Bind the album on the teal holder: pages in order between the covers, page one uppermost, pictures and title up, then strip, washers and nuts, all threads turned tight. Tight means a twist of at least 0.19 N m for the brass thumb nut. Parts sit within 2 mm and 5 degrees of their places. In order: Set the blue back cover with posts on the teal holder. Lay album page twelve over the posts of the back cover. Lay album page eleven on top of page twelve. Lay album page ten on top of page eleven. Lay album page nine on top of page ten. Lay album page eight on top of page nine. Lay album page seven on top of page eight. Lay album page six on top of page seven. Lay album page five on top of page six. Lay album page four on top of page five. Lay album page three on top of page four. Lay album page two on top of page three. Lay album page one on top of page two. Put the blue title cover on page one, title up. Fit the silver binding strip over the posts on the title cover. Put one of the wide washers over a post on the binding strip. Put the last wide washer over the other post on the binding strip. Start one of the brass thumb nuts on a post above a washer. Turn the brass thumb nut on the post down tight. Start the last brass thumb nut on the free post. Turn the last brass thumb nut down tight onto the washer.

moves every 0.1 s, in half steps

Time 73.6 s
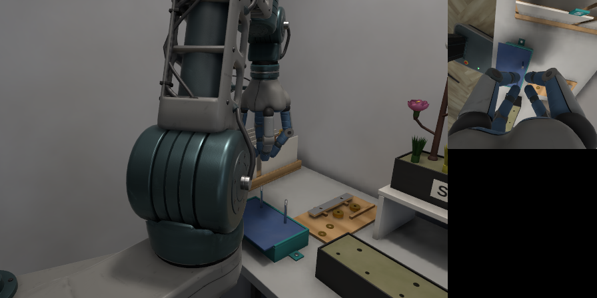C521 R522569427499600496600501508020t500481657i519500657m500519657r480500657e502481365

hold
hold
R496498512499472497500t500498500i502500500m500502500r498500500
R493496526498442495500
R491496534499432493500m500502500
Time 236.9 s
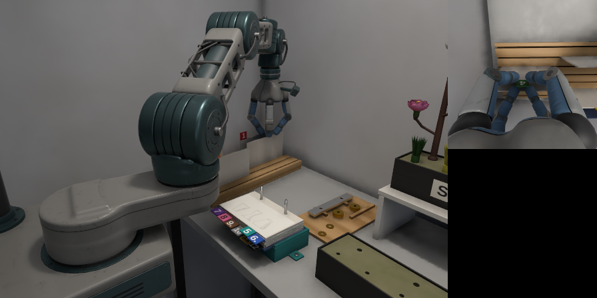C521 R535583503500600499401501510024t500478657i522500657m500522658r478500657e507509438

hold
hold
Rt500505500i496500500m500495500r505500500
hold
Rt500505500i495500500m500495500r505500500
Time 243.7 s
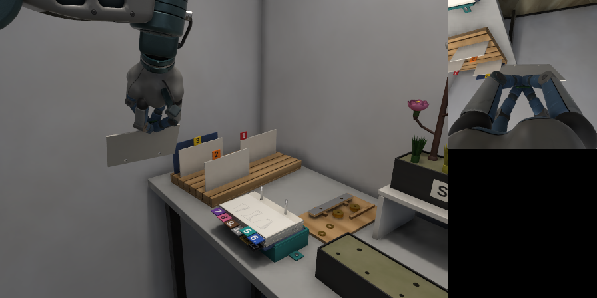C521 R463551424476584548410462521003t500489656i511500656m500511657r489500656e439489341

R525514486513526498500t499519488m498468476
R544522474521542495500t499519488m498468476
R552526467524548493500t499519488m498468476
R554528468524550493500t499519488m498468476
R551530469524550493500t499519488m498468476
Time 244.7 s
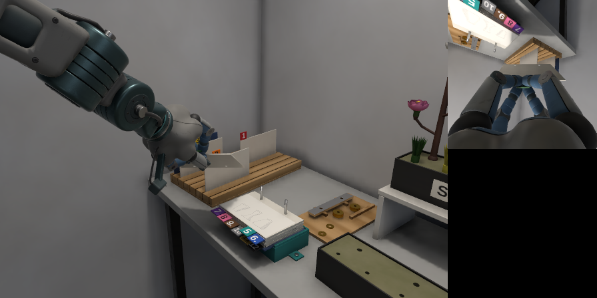C521 R489564411535558573443451566003t500489656i511500656m500511657r489500656e428480325

R550530475523550494500m498468476
R549530476523548494500m498468476
R547528476524548493500t499519489m498468476
R544530478523546492500t499519489m498468476
R537534481523540492500t499519489m498468476
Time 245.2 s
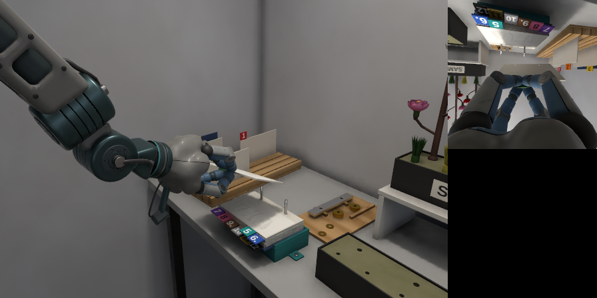C521 R502571404568540561471438573003t500489656i511500656m500511657r489500656e430483339

R529536484521532491500m498468476
R517540489516520488500t499519488m498468476
R505538496511510488500t499519488m498468476
R498528499507504490500m498468476
R496516498506502494500t499519489m498468476
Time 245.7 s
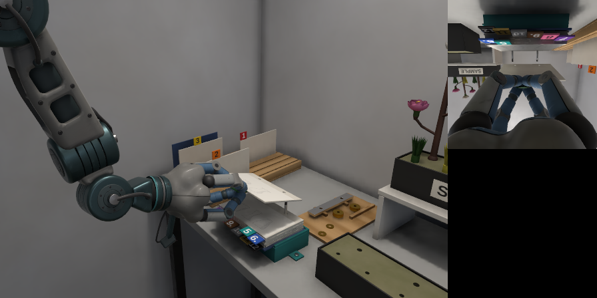C521 R507580402580526554476431568003t500489656i511500656m500511657r489500656e437494357

Rt499519489m498468476
R500502500t499519489m498468476
Rm497468476
Rm497468476
Rm497468476
Rm497468476
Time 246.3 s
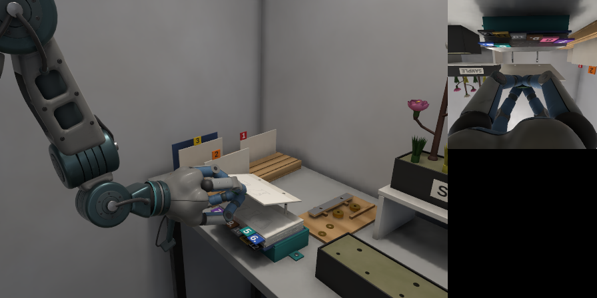C521 R506581402580525554476431568003t500489656i511500656m500511657r489500656e438496359

Rm497468476
Rt499519489m497468476
Rt499519489m497468476
Rt499519489m497468476
R503500499t499519488m497468475
Rt499519488m497468475
Rt499519489m497468476
R500498500t499519489m497468476
Rt499519489m497468476
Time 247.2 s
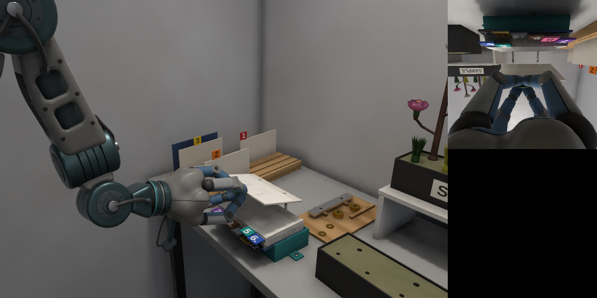C521 R507581401580525554476431568003t500489656i511500656m500511657r489500656e438496359

Rt499519489m497468476
R501502498t499519489m497468476
R503506495498500499500t499519488m497468475
R504508493t499519488m497468475
R503508495501502498500t499519488m497468475
R502510496t499519489m497468476
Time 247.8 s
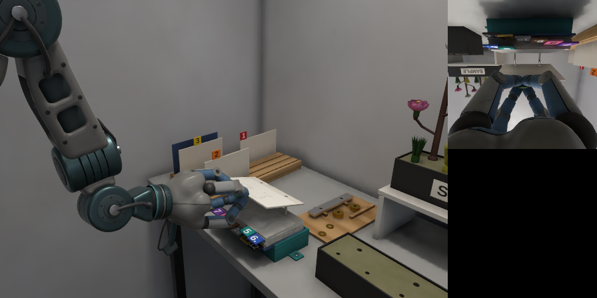C521 R507582400581524554475431568003t500489656i511500656m500511656r489500656e439497359

R500510500500500500500t499519489m497468476
R500508500t499519489m497468476
R500508500t499519488m497468475r532500476
R499510502t499519488m497468475
R501510498t499519488m497468475
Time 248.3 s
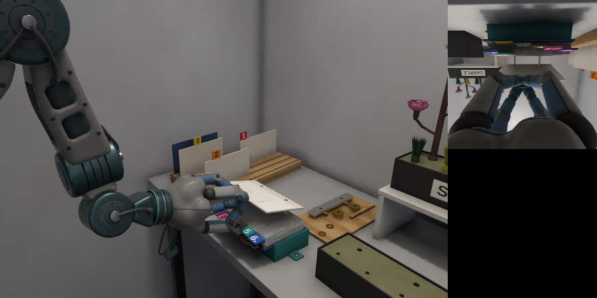C521 R507585400581524554475431568003t500489656i511500656m500511656r489500656e440499361

R502508496t499519489m497468476
R501508498t499519489m497468476
R499508502t499519489m497468476
R499508502t499519488m497468475
R500506500t499519488m497468476
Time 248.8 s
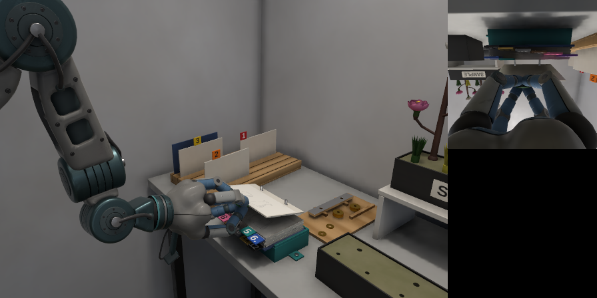C521 R507587400581524554475431568003t500489656i511500656m500511657r489500656e442501362

R501506498t499519488m497468476
R500506500t499519488m497468475
Rt499519488m497468475
R500502500t499519489m497468476
Rt499519489m497468476
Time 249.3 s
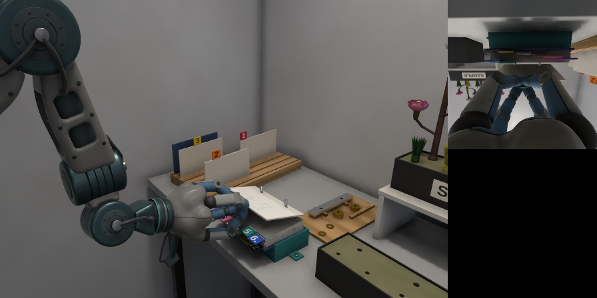C521 R508589400581524554475431568003t500489656i511500656m500511657r489500656e442502362

Rt499519489m497468476
Rt499516490i473500481m497472480r528500480
R500508500t500507496i488500493m499487493r512500493
R500516500t500499500i501500500m500501500r499500500
R499514502t500497500i503500500m500503500r497500500
R498506499t500496500i504500500m500504500r496500500
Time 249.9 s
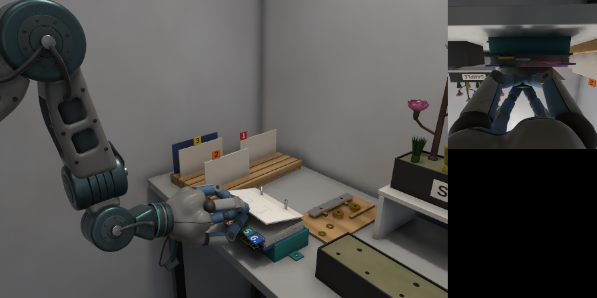C521 R507591400581524554475431568008t500487657i514500657m500514657r486500657e443505363

R494502494t500492500i508500500m500508500r492500500
R483500486t500491500i509500500m500509500r491500500
R469498481t500494500i506500500m500506500r494500500
R461498479497498501500t500498501i502500501r498500501
R455492499488486501500
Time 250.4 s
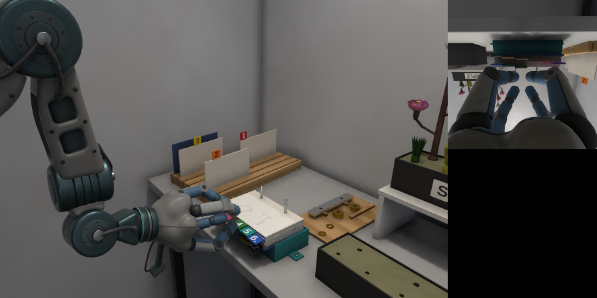C521 R500591397580526555474432569025t500478657i522500657m500522657r478500657e442503363

R449482523478474502500
R443476538473466504500e458438439
R437474545468460505500e456434401
R430472553465454506500
R421466562462448507500
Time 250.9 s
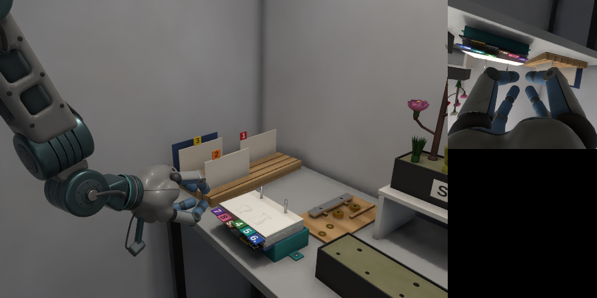C521 R483585408557546568452451573025t500478658i522500658m500522657r478500658e431489347

R416464568459444508500
R415462570459442509500
R415462570457442508500
R416462571458442507500
R418462572458444507500
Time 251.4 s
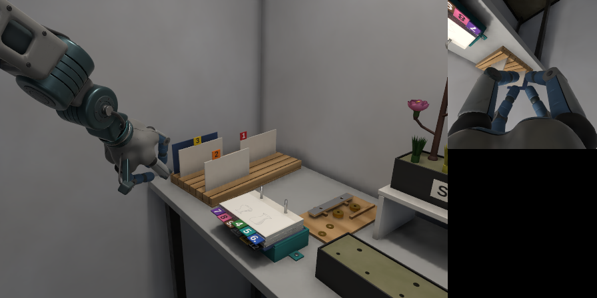C521 R460576426518575564421473554025t500478658i522500658m500522657r478500658e422481335

R419464570458444507500
R418464572458444507500
R417464573458444507500
R417466573458446507500
R430472562463454505500
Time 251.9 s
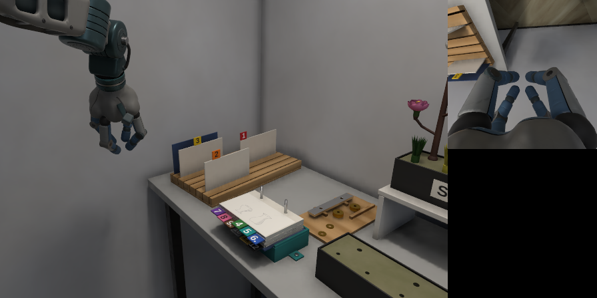C521 R437567444488594532403482518025t500478658i522500658m500522657r478500658e421487356

R447480548472464505500
R471488528485480503500
R492498511495492502500
hold
hold
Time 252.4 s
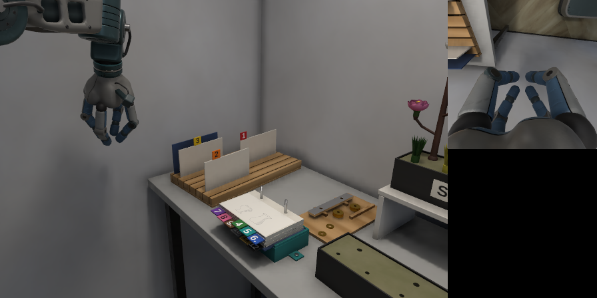C521 R431565449483596520402481507025t500478658i522500658m500522657r478500658e421494370

hold
R500500500
B502500500
B509500500
B521500500
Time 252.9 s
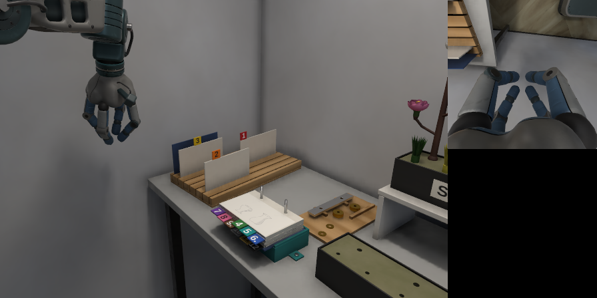C521 R433565450483596520402481507025t500478658i522500658m500522657r478500658e423494371

B533500500
B544500500
B553500501
B558500501
B561500501
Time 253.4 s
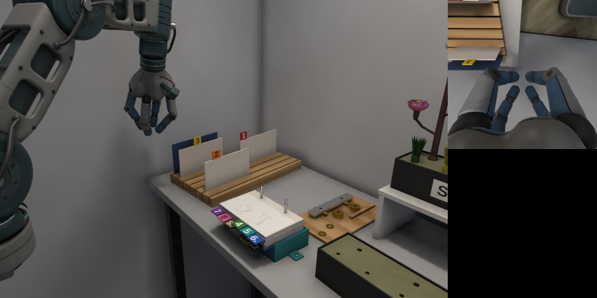C521 R455565467483596520402481507025t500478658i522500658m500522657r478500658e443494386

B560500500
B557500500
B551500500
B542500501
B531500501
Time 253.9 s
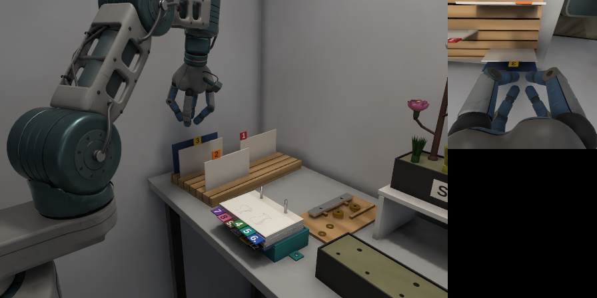C521 R477565485483596520402481506025t500478658i522500658m500522657r478500658e466494404

B518500500
hold
hold
hold
hold
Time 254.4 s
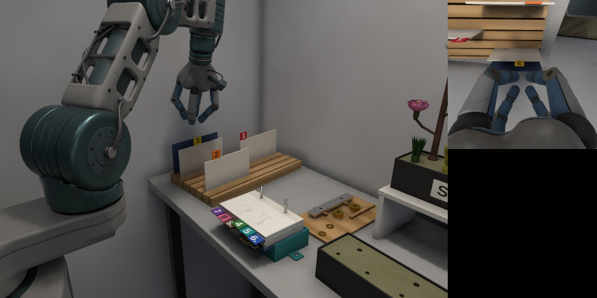C521 R479565486483596520402481506025t500478658i522500658m500522657r478500658e470494407

hold
hold
hold
hold
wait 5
R504532505484500487500
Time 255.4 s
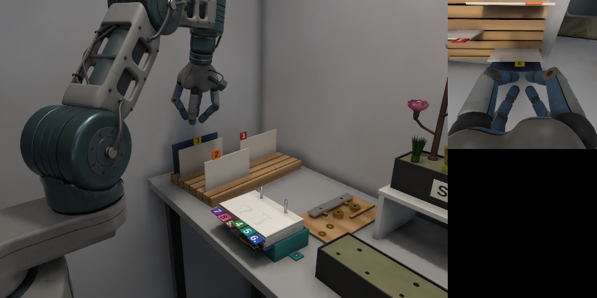C521 R479565486483596520402481506025t500478658i522500658m500522657r478500658e470494407

R504562509472502476500
R499572511470500475500
R500562504479500480500
R502544501489502487500
R500530500
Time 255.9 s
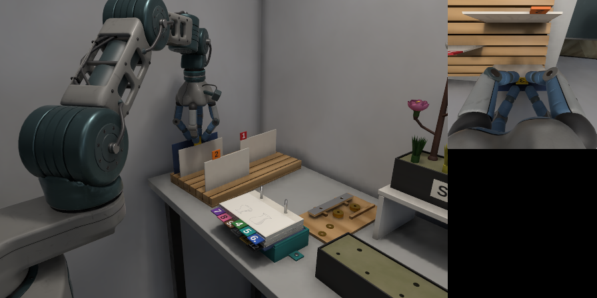C521 R481581487499600501400499509025t500478658i522500658m500522657r478500658e462502418

R500514500
R501504498
hold
hold
Rt500505500i494500500m500496501r505500500
hold
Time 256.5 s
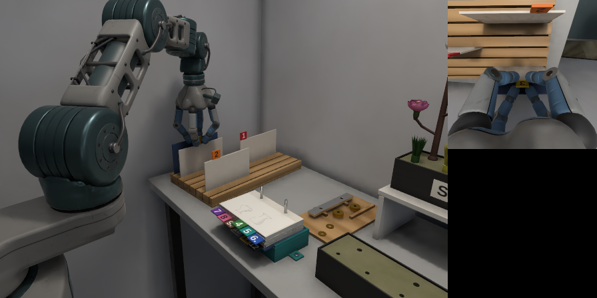C521 R481582487500600500400500510023t500479658i521500658m500521657r479500658e462502419

Rt500506500i494500500m500495500r506500500
Rt500506500i494500500m500494500r506500500
Rt500506500i494500500m500494500r506500500
Rt500506500i494500500m500494500r506500500
Rt500502499i498500499m500498499r502500499
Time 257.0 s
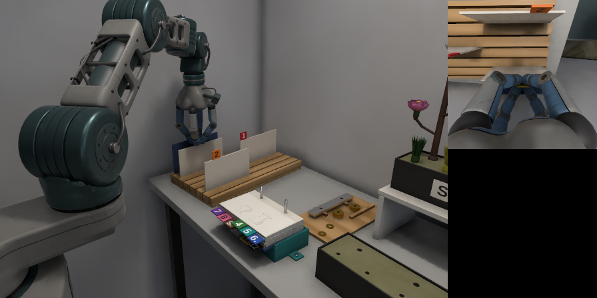C521 R481582487500600500400500510008t500487659i513500659m500514659r486500659e462502419

Rt500509494i486500491m500486492r515500491
Rt500518488i473500481m500474482r527500481
Rt500523484i466500474m500466475r535500474
Rt500522486i467500476m500468477r533500476
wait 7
R500496500
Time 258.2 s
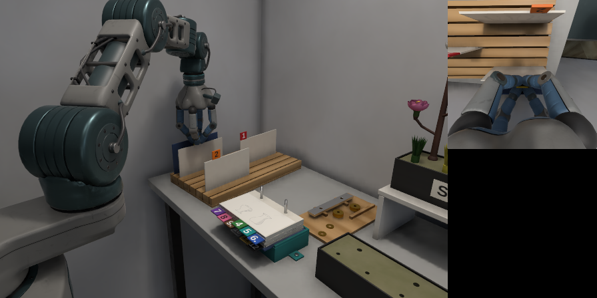C521 R481582487500600500400500510003t500490656i511500657m500511656r489500657e462502419

R500478500
R501460498501498503500
R510452490510498510500
R520450479522500519500
R528444465531504526500
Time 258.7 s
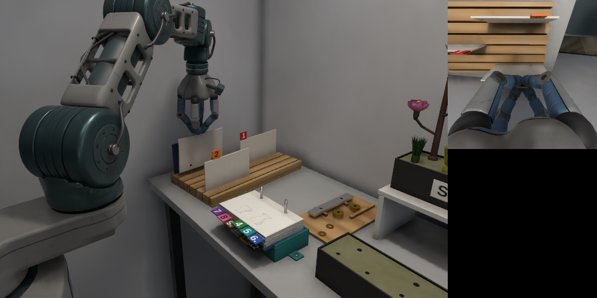C521 R482573485494600508401493509003t500490656i511500657m500511656r489500657e466498412

R528438461536506531500
R527428453537508532500
R528422452537510532500
R523432458531508526500
R514450469524506520500
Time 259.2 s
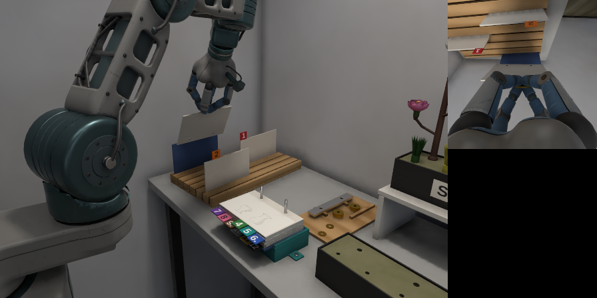C521 R489554475473588540406467509003t500490656i511500657m500511656r489500657e477488390

R506476485511504513500
R503492495
hold
hold
hold
